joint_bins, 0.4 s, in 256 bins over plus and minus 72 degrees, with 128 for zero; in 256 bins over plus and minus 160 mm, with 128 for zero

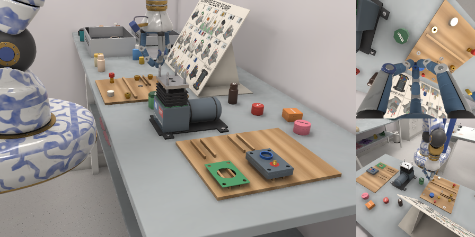R joints -5 20 30 108 -12 54 -54, 429 213 118, 1 1 -100, -8 100 1, 10, tips 0 -12 147, 10 6 146, -13 8 147. Torso joints 541. Base. Camera 167 -825 406, 28 87 -40, 96 -29 3

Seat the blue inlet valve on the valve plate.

143 109 119 136 142 136 136 0 128 129 127 127 128 127 128 128 128 128 128 128 128
